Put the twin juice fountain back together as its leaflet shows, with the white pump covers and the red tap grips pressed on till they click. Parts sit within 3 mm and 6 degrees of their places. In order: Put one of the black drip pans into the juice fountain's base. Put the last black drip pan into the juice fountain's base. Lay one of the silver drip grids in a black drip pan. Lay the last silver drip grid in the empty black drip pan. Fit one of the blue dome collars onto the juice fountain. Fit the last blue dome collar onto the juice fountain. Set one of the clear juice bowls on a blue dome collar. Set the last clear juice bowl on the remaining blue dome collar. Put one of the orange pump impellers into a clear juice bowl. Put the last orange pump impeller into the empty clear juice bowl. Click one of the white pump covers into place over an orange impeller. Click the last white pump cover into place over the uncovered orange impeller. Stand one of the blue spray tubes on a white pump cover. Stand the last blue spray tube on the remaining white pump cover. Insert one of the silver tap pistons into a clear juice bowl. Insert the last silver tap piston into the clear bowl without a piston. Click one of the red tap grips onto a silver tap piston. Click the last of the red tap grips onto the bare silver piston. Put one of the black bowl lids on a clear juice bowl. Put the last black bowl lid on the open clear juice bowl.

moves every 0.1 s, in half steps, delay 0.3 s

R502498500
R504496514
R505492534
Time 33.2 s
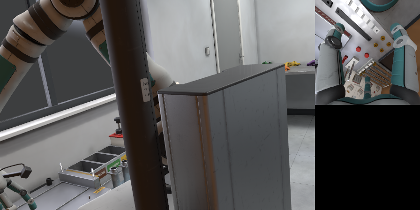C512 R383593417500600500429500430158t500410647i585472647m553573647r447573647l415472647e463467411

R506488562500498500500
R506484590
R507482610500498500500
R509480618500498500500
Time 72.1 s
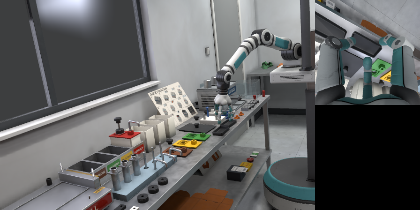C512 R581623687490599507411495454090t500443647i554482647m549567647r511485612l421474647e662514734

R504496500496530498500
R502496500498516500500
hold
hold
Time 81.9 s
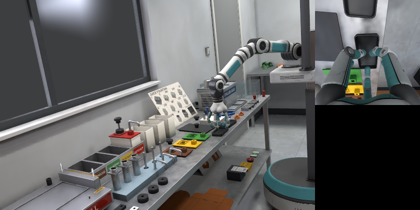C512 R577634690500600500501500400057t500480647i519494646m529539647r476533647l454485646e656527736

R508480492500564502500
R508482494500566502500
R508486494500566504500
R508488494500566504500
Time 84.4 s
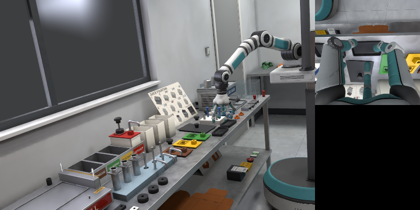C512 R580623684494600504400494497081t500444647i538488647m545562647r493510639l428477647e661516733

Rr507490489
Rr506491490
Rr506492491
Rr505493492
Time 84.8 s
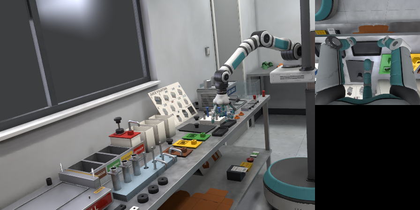C512 R580623684494600504400494497080t500443647i551484647m549568647r502497627l421475647e661516733

hold
hold
R504512504500498500500
R504530508500494500500
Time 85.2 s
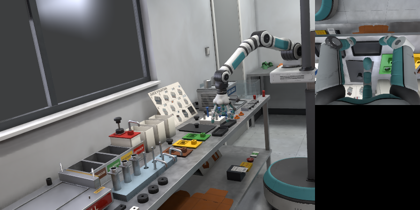C512 R580623684494600504400494497088t500443647i554482646m549568647r509488616l421474647e661516733

R504552508
R502564504
R502564502
R502556502
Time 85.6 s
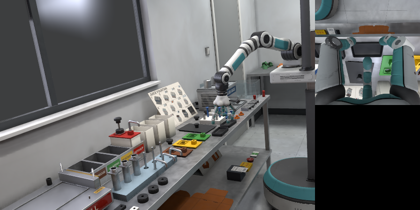C512 R580627685494600504400494495090t500443647i555482646m549568647r511485613l421474647e660519733

R502542502
R502528502
R502512500
hold
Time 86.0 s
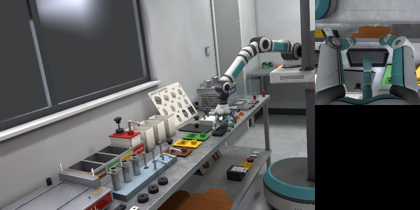C512 R580640686494600504400494495090t500443647i555482646m549568647r511485613l421474647e658526732

hold
hold
hold
Rm497496500l506502500
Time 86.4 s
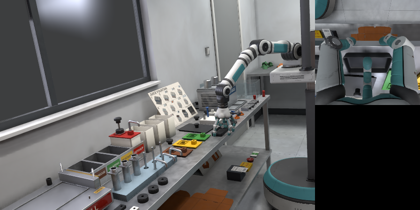C512 R580644686494600504400494495090t500443647i555482646m549568647r511485613l421474647e658529732

Rm493490502l513504502
Rm493490502
Rm493490501l512504501
Rm495493500l509503500
Rm494493500l510503500
Rm491492500l512505500
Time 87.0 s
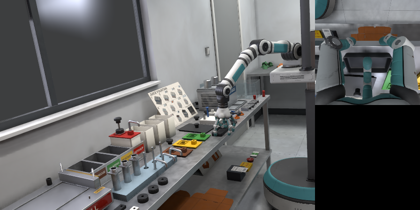C512 R580644686494600504400494495083t500443647i555482646m544559649r511485613l431478648e658529732

Rm490491500l514507500
hold
Rl512508500
hold
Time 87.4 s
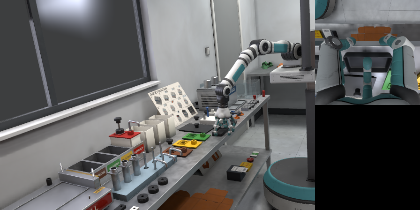C512 R580644686494600504400494495082t500443647i555482646m544558648r511485613l434477648e658529732

hold
R502474502
R502450502
R506434506
R512434516
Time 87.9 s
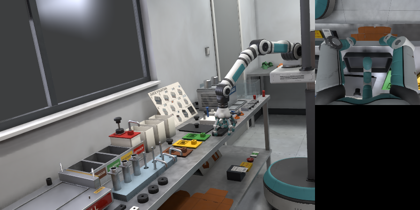C512 R580644686494600504400494495083t500443647i555482646m544558647r511485613l435477648e658529732

R527448535
R542468557
R556482580
R569486596
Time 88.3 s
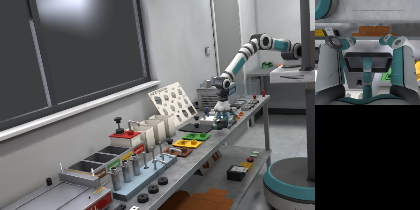C512 R581632687494600504400494495083t500443647i555482646m544558647r511485613l435477648e660519734

R575488602
R573488602
R571490604
R567492606
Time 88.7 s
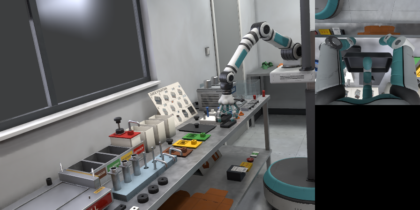C512 R593628703493600503400494495083t500443647i555482646m544558647r511485613l435477648e665500742

R563492610
R557492612
R551492615
R547492615
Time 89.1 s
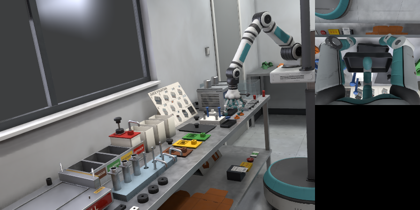C512 R608626726493600503400494495083t500443647i555482646m544558647r511485613l435477648e673486753

R541494617
R535496621
R529496623
R525498623
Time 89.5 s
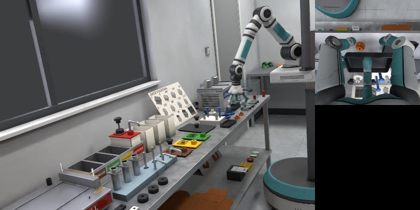C512 R619624751494600503400494495083t500443647i555482646m544558647r511485613l435477648e678477765

R521498621
R519498624
R517498624502502500500
R517498622
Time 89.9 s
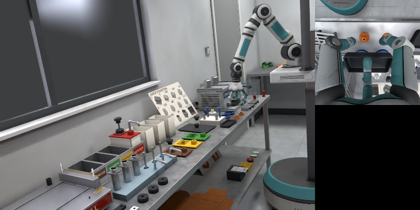C512 R625624778494600503400494495083t500443647i555482646m544558647r511485613l435477648e681474778

R515498612
R513502596
R510516564
R507534536
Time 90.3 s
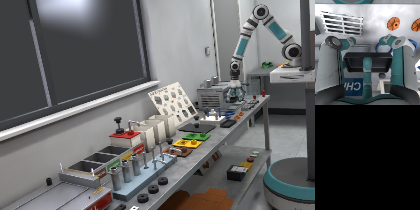C512 R629624804494600503400494495083t500443647i555482646m544558647r511485613l435477648e683473791

R502542516
R502540504
R500524500
R500508500r500500499
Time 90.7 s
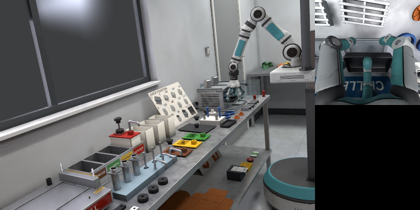C512 R631628819494600503400494495083t500443647i555482646m544558647r511485613l435477648e681476799

hold
hold
hold
Rr500500501
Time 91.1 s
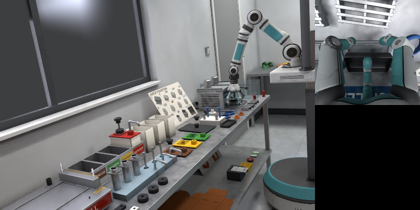C512 R631634820494600504400494495083t500443647i555482646m544558647r511485613l435477648e677480801

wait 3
R508508498500498500500
R514520494
R514524494
R508522498
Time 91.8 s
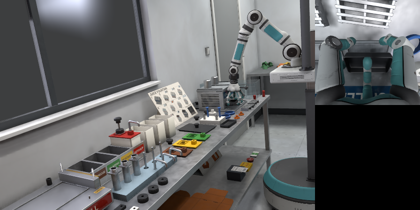C512 R631634820494600504400494495083t500443647i555482646m544558647r511485613l435477648e677480801

R506518500
R504514500
R502508500
hold
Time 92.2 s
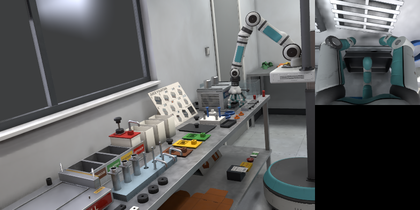C512 R633640819494600504400494495083t500443647i555482646m544558647r511485613l435477648e674483802

hold
R502488500
R502478500
R502474500
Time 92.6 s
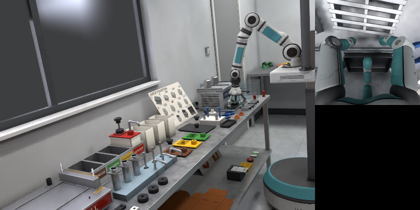C512 R633641818494600504400494495083t500443647i555482646m544558647r511485613l434477648e673484802

R504478502
R504486502
hold
hold
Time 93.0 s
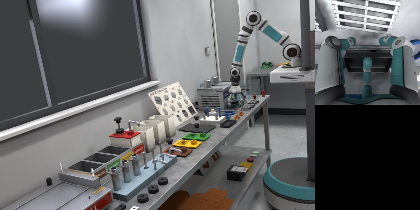C512 R633637818494600504400494495083t500443647i555482646m544558647r511485613l434477648e675482801

R500498500
hold
hold
hold
R500512504
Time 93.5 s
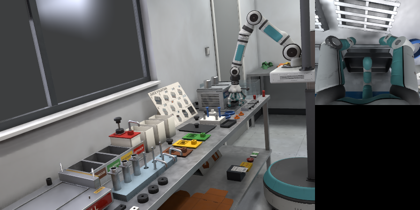C512 R633636819494600504400494495083t500443647i555482646m544558647r511485613l434477648e676481801

R498526506
R500530504
R502524502
R502516502
hold
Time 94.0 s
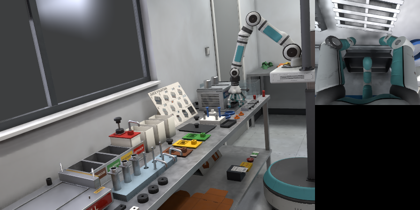C512 R633639819494600504400495495083t500443647i555482646m544558647r511485613l434477648e674483802

hold
R504496500
R504486500
R502478500
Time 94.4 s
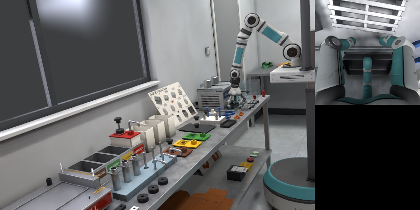C512 R633642819493600504400493495083t500443647i555482646m545558646r511485613l435477647e672485803

R502476500
R502484500
hold
hold
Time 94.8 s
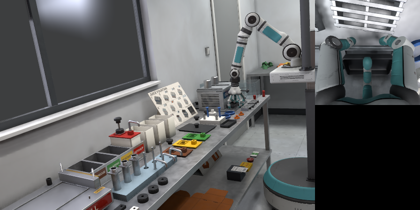C512 R633639819494600504400494495083t500443647i555482646m544558647r511485613l435478647e674483802

hold
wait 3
R504504498
R506510496500498500500
R506512496
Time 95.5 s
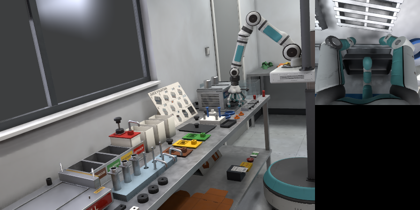C512 R633638819494600504400494495083t500443647i555482646m544558647r511485613l435478647e675482802

R504510498
R504508500
R504506500
hold
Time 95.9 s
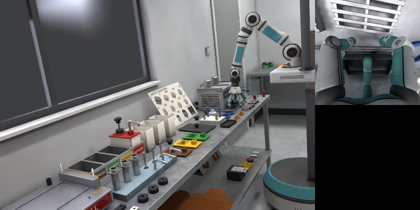C512 R633640819494600504400495494083t500443647i555482646m544558647r511485613l435478647e674483802

hold
hold
R502502502
R500504500
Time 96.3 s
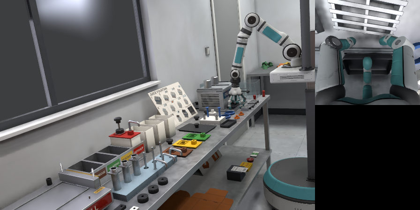C512 R634641818494600504400494494083t500443647i555482646m544558647r511485613l435478647e673484802

hold
R502502500
hold
hold
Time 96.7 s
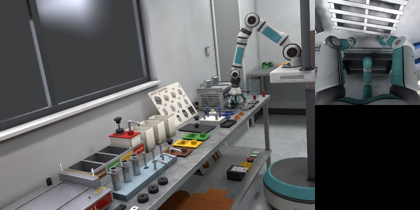C512 R633642818494600504400494494083t500443647i555482646m544558647r511485613l435477647e672484802

Rm504505500l492497500
Rl491497500
Rm504505500l490497499
Rm504505500l491497499
Rm503505500
Rl495498500
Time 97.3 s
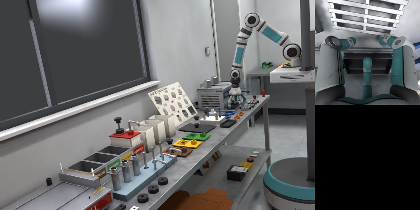C512 R633642818494600504400494494085t500443647i555482646m547561647r511485613l430476647e672485802

Rm501501500
Rl495498500
Rm500499500l494497499
Rl492497498
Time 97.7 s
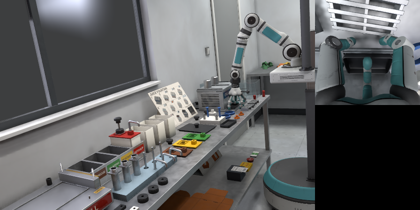C512 R633642818494600504400494494090t500443647i554482646m551567647r511485613l424474648e672485802

Rl488495496
Rl486494495
R502496502l484494493
R504478504
R504458502l486494494
R502444496m499500500l495498497
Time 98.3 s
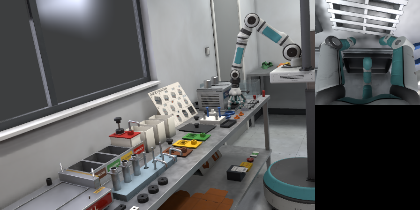C512 R633642818494600504400495494090t500443647i554482646m551566647r511485613l424474648e672485802

R496444482m499501500l506503502
R487460460l509505504
R480478437500502500500l508504503
R474488411
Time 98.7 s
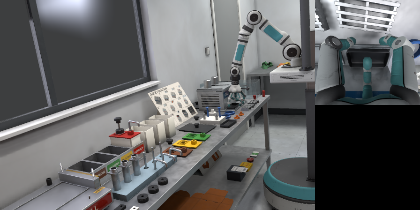C512 R633634818494600504400494494090t500443647i554482646m551566647r511485613l410469643e677479800

R469490395500504500500
R467492387
R467492387498504500500
R467490387
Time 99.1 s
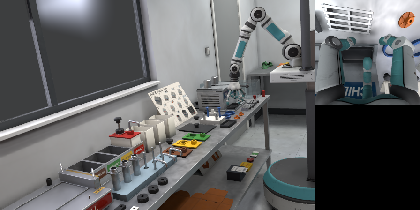C512 R629629805494600504400495495090t500443647i554482646m550567647r511485613l419473646e679476791

R465490387498504500500
R465490387
R467492387498504502500
R467492387
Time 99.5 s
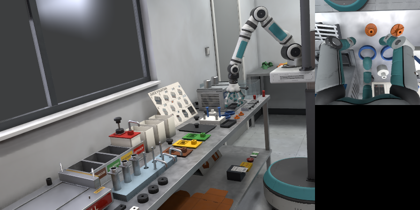C512 R621627780495600505400495498090t500443647i554482646m550567647r511485613l420473646e677477778

R465490387498504500500
R465490389
R467490389498504500500
R469490393
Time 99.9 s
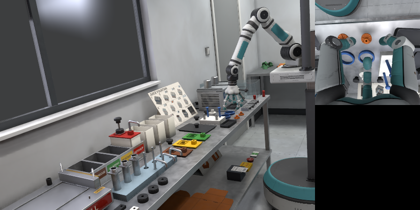C512 R612625752494600505400494501090t500443647i554482646m550567647r511485613l420473646e674481763

R471492405498502502500
R480494429498502502500
R487494452
R493496478
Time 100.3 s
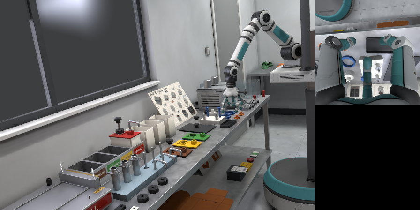C512 R605623730495600505400495503090t500443647i554482646m550567647r511485613l420473646e672485755

R500498494
hold
hold
hold
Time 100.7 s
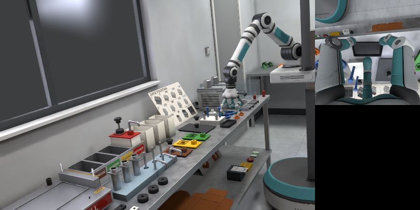C512 R602623719494600505400494504090t500443647i554482646m550567647r511485613l420473646e671489749

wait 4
R498512504
R496530508500502500500
R498550508
R500562504500500500500
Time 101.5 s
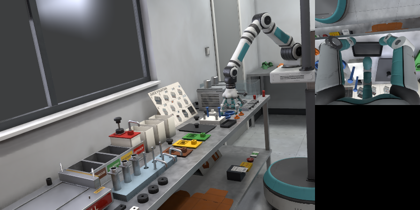C512 R602623719494600504400494504090t500443647i554482646m550567647r511485613l420473646e671489749

R500564502
R502556502
R502542500
R502528500
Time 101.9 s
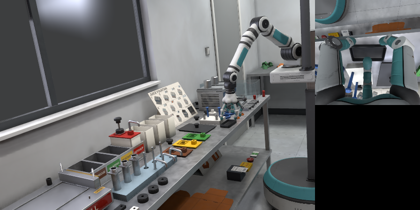C512 R601633720495600504400495505090t500443647i554482646m550567647r511485613l420473646e666495748

R504514500
hold
hold
hold
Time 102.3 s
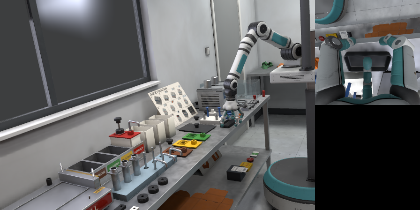C512 R601644720495600504400495505090t500443647i554482646m550567647r511485613l420473646e662502746

Rm495495501l507503501
Rm492490502l514505503
Rm492490502l514505502
Rm493491501l512504501
Rm494493500l509503500
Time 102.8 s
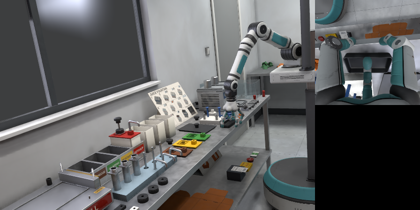C512 R601644720495600504400494505089t500443647i554482646m549567647r511485613l421474646e662502746

Rm493491500l510504500
Rl513506500
hold
Rm492493501
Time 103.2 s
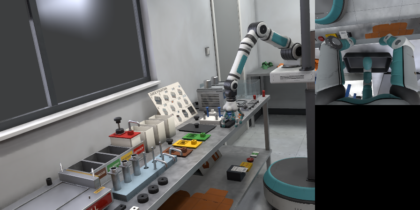C512 R601644720495600504400494505083t500443647i554482646m543558648r511485613l432477648e662502746

Rl510506501
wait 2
R502482502
R502464502
R500442500
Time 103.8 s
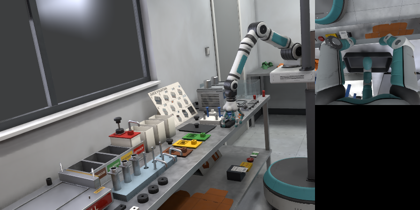C512 R601644720495600504400495505083t500443647i554482646m544558648r511485613l434477648e662502746

R502428500
R502422500
R502426502
R502442500
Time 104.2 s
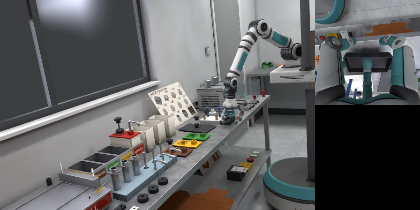C512 R601637720495600504400494505083t500443647i554482646m544558648r511485613l434477648e665497747

R502462500
R502482500
hold
hold
